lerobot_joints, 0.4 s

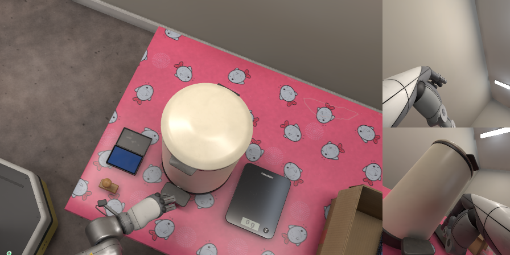R joints -36 33 34 85 -157 -5 -155, 290 -760 128, 52 -45 -73, 55 -48 68, 0, tips 22 48 87, 19 52 135, 6 48 80, -11 43 71. L joints 49 25 -14 125 37 -43 104, 613 24 768, 4 -98 17, -95 -9 -30, 104, tips 9 10 133, 25 -112 135, 7 -113 135, -11 -113 131. Torso joints 841. Camera 67 -841 1451, 33 8 -94, 38 -92 6
{"right_j1.pos": -36.2, "right_j2.pos": 33.1, "right_j3.pos": 33.6, "right_j4.pos": 84.9, "right_j5.pos": -156.6, "right_j6.pos": -5.3, "right_j7.pos": -155.4, "right_grip.pos": 0, "right_thumb_x.pos": 22.5, "right_thumb_y.pos": 47.5, "right_thumb_z.pos": 86.8, "right_index_x.pos": 18.6, "right_index_y.pos": 52.0, "right_index_z.pos": 134.6, "right_middle_x.pos": 6.2, "right_middle_y.pos": 47.5, "right_middle_z.pos": 80.4, "right_ring_x.pos": -10.6, "right_ring_y.pos": 43.3, "right_ring_z.pos": 71.2, "left_j1.pos": 48.8, "left_j2.pos": 25.3, "left_j3.pos": -14.0, "left_j4.pos": 124.9, "left_j5.pos": 36.6, "left_j6.pos": -42.6, "left_j7.pos": 103.9, "left_grip.pos": 100, "left_thumb_x.pos": 8.8, "left_thumb_y.pos": 9.9, "left_thumb_z.pos": 133.1, "left_index_x.pos": 24.9, "left_index_y.pos": -112.5, "left_index_z.pos": 134.8, "left_middle_x.pos": 6.5, "left_middle_y.pos": -112.5, "left_middle_z.pos": 135.3, "left_ring_x.pos": -11.4, "left_ring_y.pos": -113.2, "left_ring_z.pos": 131.3, "t1.pos": 841.2}

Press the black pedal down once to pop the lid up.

{"right_j1.pos": -28.9, "right_j2.pos": 34.0, "right_j3.pos": 29.0, "right_j4.pos": 73.5, "right_j5.pos": -159.6, "right_j6.pos": -8.8, "right_j7.pos": -155.0, "right_grip.pos": 0, "right_thumb_x.pos": 22.2, "right_thumb_y.pos": 47.5, "right_thumb_z.pos": 86.7, "right_index_x.pos": 18.5, "right_index_y.pos": 52.5, "right_index_z.pos": 134.4, "right_middle_x.pos": 6.2, "right_middle_y.pos": 47.5, "right_middle_z.pos": 80.3, "right_ring_x.pos": -10.6, "right_ring_y.pos": 43.3, "right_ring_z.pos": 71.1, "left_j1.pos": 48.7, "left_j2.pos": 25.4, "left_j3.pos": -13.9, "left_j4.pos": 125.0, "left_j5.pos": 36.6, "left_j6.pos": -42.6, "left_j7.pos": 104.0, "left_grip.pos": 100, "left_thumb_x.pos": 8.8, "left_thumb_y.pos": 9.9, "left_thumb_z.pos": 133.1, "left_index_x.pos": 24.9, "left_index_y.pos": -112.5, "left_index_z.pos": 134.8, "left_middle_x.pos": 6.5, "left_middle_y.pos": -112.5, "left_middle_z.pos": 135.3, "left_ring_x.pos": -11.4, "left_ring_y.pos": -113.2, "left_ring_z.pos": 131.3, "t1.pos": 841.3}
